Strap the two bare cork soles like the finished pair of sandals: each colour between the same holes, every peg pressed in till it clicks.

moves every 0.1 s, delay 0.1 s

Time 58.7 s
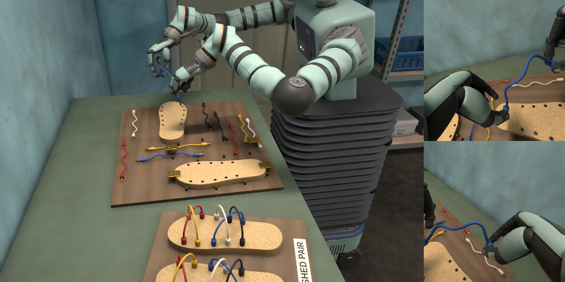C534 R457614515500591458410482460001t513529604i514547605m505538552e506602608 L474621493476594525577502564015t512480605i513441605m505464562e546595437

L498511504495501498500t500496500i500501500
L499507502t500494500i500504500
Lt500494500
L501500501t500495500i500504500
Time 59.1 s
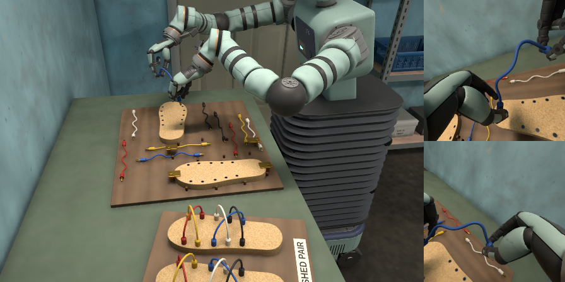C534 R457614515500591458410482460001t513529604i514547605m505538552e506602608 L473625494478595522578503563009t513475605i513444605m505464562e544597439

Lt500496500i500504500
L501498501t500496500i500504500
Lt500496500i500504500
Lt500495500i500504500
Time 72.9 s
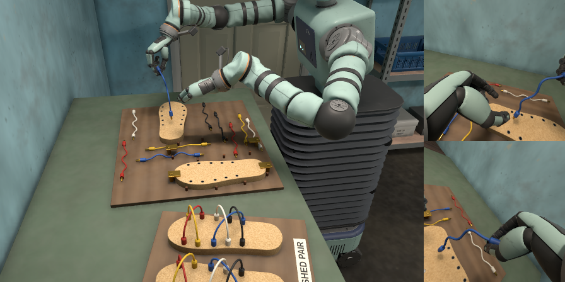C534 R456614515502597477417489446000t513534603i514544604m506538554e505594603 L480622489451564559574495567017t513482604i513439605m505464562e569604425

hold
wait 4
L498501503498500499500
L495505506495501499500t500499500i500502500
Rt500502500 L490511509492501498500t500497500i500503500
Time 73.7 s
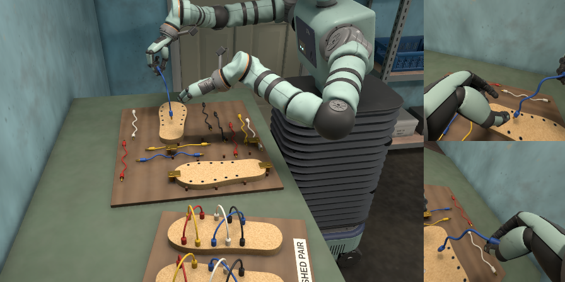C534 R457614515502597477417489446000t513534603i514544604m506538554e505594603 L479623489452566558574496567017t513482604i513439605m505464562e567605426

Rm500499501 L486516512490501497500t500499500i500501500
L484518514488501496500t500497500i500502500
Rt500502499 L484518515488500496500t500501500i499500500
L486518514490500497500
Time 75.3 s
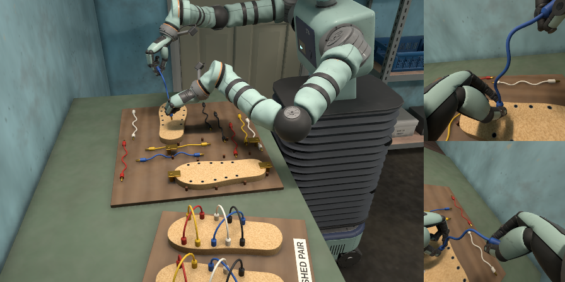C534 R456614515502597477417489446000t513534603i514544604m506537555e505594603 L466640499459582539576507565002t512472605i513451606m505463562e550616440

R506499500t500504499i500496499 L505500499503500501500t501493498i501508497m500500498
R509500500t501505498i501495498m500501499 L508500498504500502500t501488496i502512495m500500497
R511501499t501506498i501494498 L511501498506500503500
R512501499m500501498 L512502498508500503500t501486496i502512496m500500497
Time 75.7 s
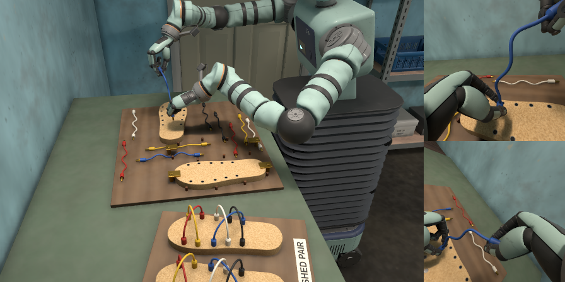C534 R459614515502597477417489446000t513535603i514544604m506537555e505595604 L468641498457579544575505565001t513472605i513453605m505463560e555617438

R512501499t500503499i500497499 L512502497508500503500e516502490
R511501499t500502499i500498499m499500500 L511502498507500503500t502489496i502510496m500500497
R509500499m500499501 L510501499506500502500t501493498i501507497
R506499500 L506500500t501495498i501506498m500500497
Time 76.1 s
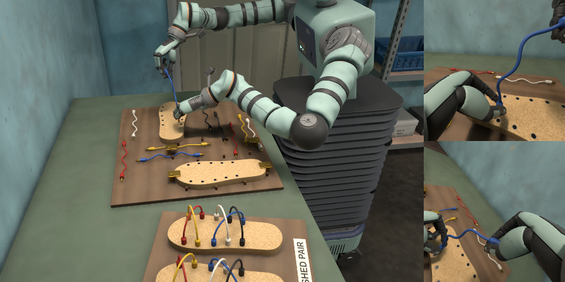C534 R463615514502597477417489446000t513534603i514544604m505538554e505596605 L473642497453571553575501566001t513471604i514452606m505463557e561618434

R503499501m500499501 L503499501501500501500
Rt500504499i500496499m500500501
Ri501496499
Rm500501499
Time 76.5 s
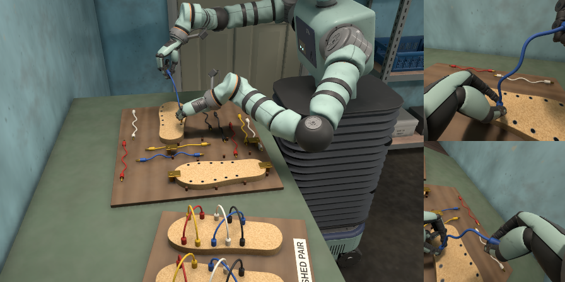C534 R464616514502597477417489446000t513534603i514544604m506537555e505596605 L474643497453570554575500566001t513472604i513452606m505463555e562619434

Rt501505498i501495498
Rt501506498
R502499501t500503499i500498499 L500499501
R502500501m500499501 L500500502
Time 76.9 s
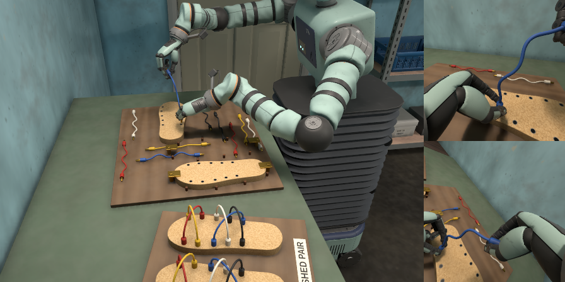C534 R464616513502597477417489446000t513535603i514543604m506538554e505596605 L474643497453570554575500566001t513472604i514452606m505463555e562619434

R501501501 L500501502
R501502501 L500502502
R501503502m500500501 L501503502501501501500
R501504502 L501504501503501502500
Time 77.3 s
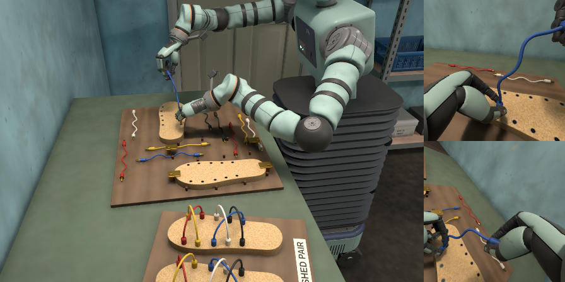C534 R464617513502597477417489446000t513534603i514544604m506537555e505597605 L474644498453569554575500566001t513472604i514452606m505463555e562620434

R501503501 L502503500504500504500
R501502501 L503502499504500504500
L502501500503500503500t501493499m500500501
Lt501492498i501508497m500499500
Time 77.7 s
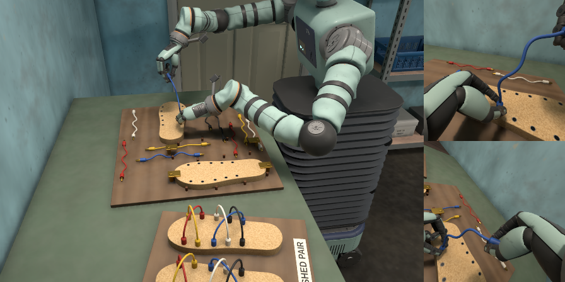C534 R464619513502597477417489446000t513534603i514544604m506537555e505598605 L474646497450564558576500565001t513472604i514452606m505463555e566623434

Lt501490498i501509497m500499499
Lt501489497i502510497
Lt501488496i502511496m500500498
Lt501487496i502513495
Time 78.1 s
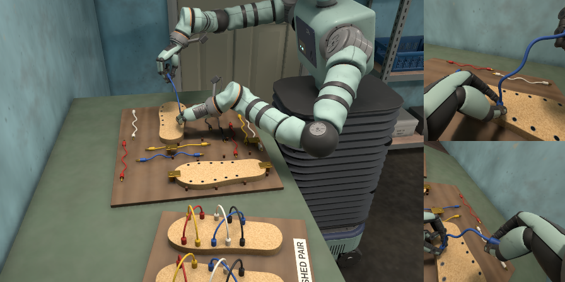C534 R464619514502597477417489446000t513534603i514544604m506537555e505598605 L474646497449563559576500565001t513471605i514452606m505462554e566623434

Rt501504499i501496499 Lt501486495i502515494
R501499501t501505498i501495498m500500499 L501500501t501482493i503518492
R501500501t501506498i501494498 L501502501i504519491
R501501501m500500498 L500504500
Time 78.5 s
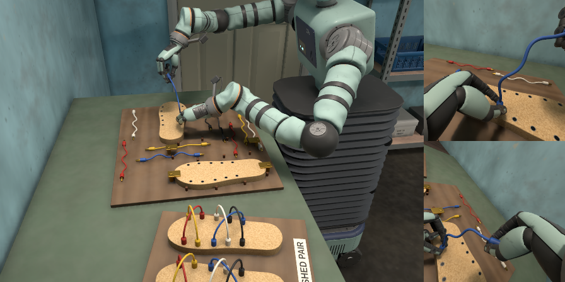C534 R464619513502597477417489446000t513535603i514544604m506537555e505598605 L474646497449563559576500565000t514470604i514453606m505462553e566623434

R501502501t501508497i501492497 L500507500500500500500t501482493
R500502501t501510497i502490496 L501507500
R500502501t501505498i501495498 L501508500
R500502500 L500507501
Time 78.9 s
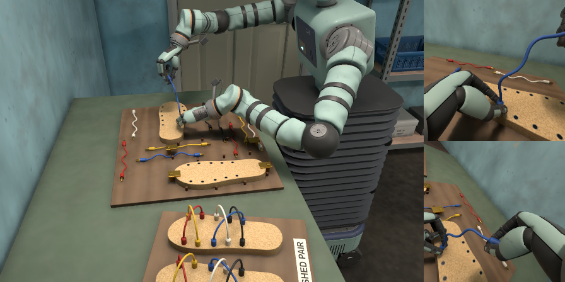C534 R464621514502597477417489446000t513535603i515543604m506537553e505599605 L474648497449563559576501565000t516471605i514453605m505462553e567624434

R500502500
R501502501 L501501501
L501500501t496481492i503517492
R500499501 L501500501
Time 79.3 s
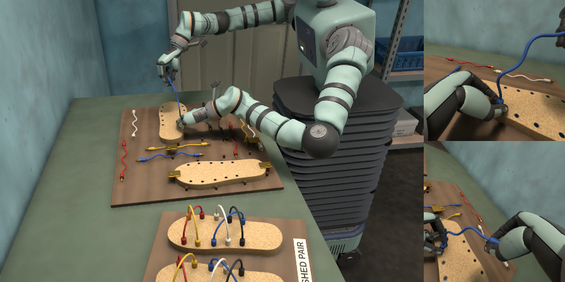C534 R464622513502597477417489446000t513535603i514543604m506537553e506600605 L474649497449563559576501565000t517471605i514454605m505462553e567625434

hold
hold
Lt501487494i501511494
Lt501487495
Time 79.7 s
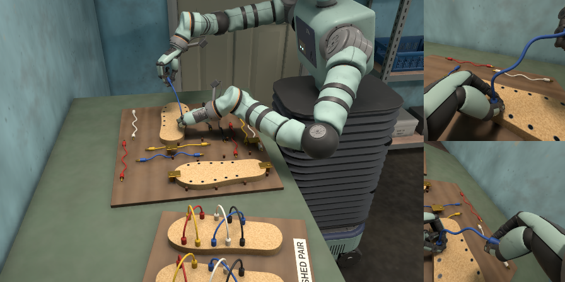C534 R464622513502597477417489446000t513535603i514543604m506537553e506600605 L474649497449563559576500565000t514465603i516459603m505462553e567625435

Li501511495
hold
hold
Li501513494
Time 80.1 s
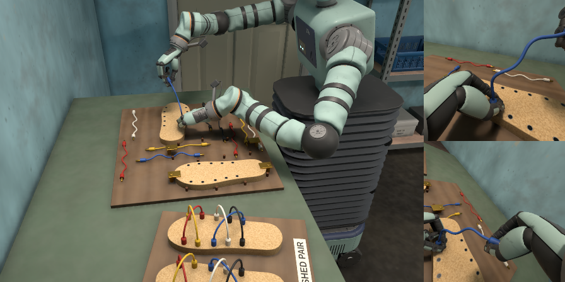C534 R464622513502597477417489446000t513535603i514543604m506537553e506600605 L474649497449563559576500565000t514465603i516459604m505462553e567625434

hold
Lt501487494i501514493
hold
hold
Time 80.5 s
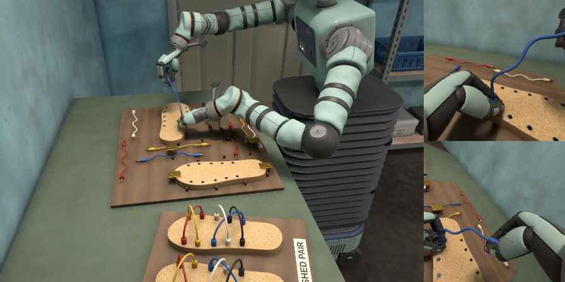C534 R464622513502597477417489446000t513535603i514543604m506537553e506600605 L474649497449563559576500565000t514465603i514459604m505462553e567625434

hold
Lt501487495i502513494
Lt501496498i501504498
Lt500501500i500499500
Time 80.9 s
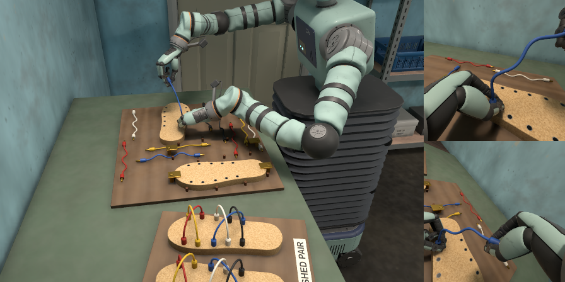C534 R464622513502597477417489446000t513535603i514543604m506537553e506600605 L474649497449563559576500565000t514465603i515459604m505462553e567625434

Lt500502500
Li499499500
Lt499503500i499499499
Lt499507501i499493500m500500501
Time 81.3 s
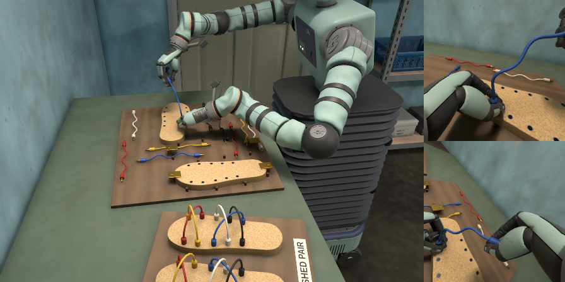C534 R464622513502597477417489446000t513535603i514543604m506537553e506600605 L474649497449563559576500565000t514466603i515456604m505462553e567625434

Lt499511502i499490501m500500503
Lt498513502i498488501m500501503
Lt497513501i498488501m500501506
L501499501t497511501i498490501m500500504
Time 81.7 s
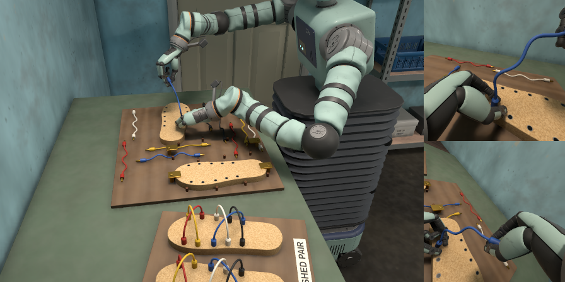C534 R464622513502597477417489446000t513535603i514543604m506537553e506600605 L474649497449563559576500565007t514475604i513448604m505463556e567625434

L501499500i499492501m500500503
L502498499t499499501i500497501m500500504
L504494497t500488498i501508499m500500502
L505490494t501477494i503519495m500500499e502490493
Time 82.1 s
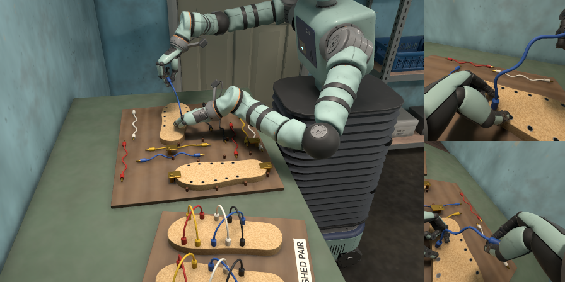C534 R464622513502597477417489446000t513535603i514543604m506537553e506600605 L474649496449563559576500565015t513480605i513441605m505464561e568624434

L506486493t503473489i504525490m500500497e502486492
L505484494t501484494i502514494
L502488498t502483493i503516493m500500497
L500495501t501490497i502510497
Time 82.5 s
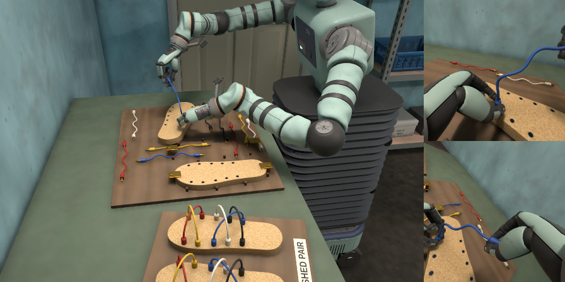C534 R464622513502597477417489446000t513535603i514543604m506537553e506600605 L476643493449563559576500565000t513469602i514451603m505463559e569619431

L499498503t501496499i499505499m500500497
Rt501506498 L499500503t501497499i497502499
Rt499498501i499502501m500499509 Lt501492498i499507497m500500498
Rt500500502i500499501 Lt500504503i498496503m500500507
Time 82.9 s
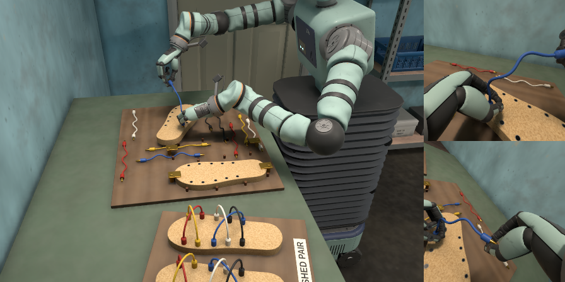C534 R464622513502597477417489446000t513535603i514543604m506537553e506600605 L475643494449563559576500565000t513464601i515455602m505463556e568619431

Rt500501501 Lt500503503
Rt500504501 Lt501501502i500499502
Rt501508497i501492497 L501500501t500498501i500504500
Rt501513495i502486495m500500498 Lt500496501
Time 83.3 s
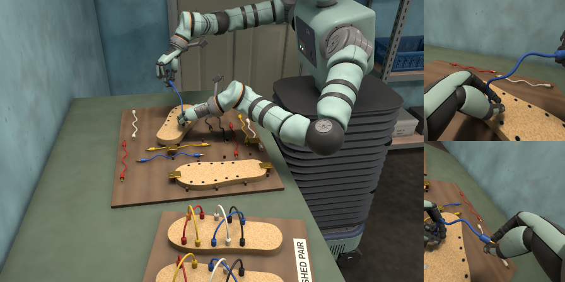C534 R464622513502597477417489446000t512534605i514544606m506536562e506600605 L475644494449563559576500565000t513466604i514452605m505463562e568620431

Rt501510496i502489496m500500497 Lt500497500i501505500
Lt501490496i502510496m500500499
Rm500500497 Lt503479490i504521490m500500497
Lt504471485i506528484
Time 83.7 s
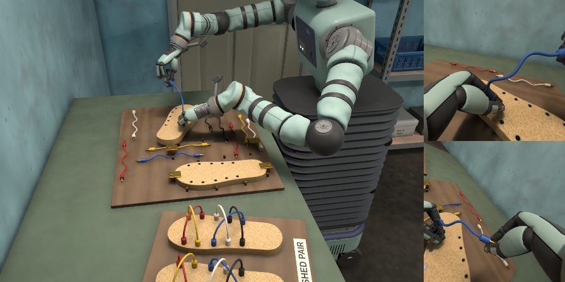C534 R464622513502597477417489446000t512535605i515543605m506536559e506600605 L475644494449563559576500565000t512464604i514456605m505463562e568620431

Rm500500497 Lt504474487i505525486m500500497
Lt505479490i504521489m500500497
Rm500500497 L501499501t507483492i503516491m500500498
Ri501491497 L501500501t507495497i501503498m500501500
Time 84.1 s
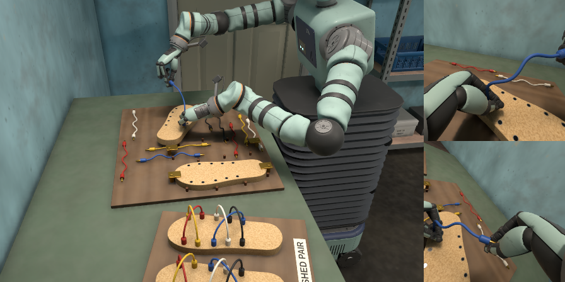C534 R464622513502597477417489446000t512535605i515542605m506536556e506600605 L475644494449563559576500565000t508456601i516467601m505463559e568620431

Rm500500498 L501501501t505511502i498487503m500501502
R500500502499500499500m500501499 Lt505520503i498478504m500501503
R499503504497501498500m500501499 Lt504522504i497478504
R497507506496502496500 L501499501t504520504i498480504m500500502
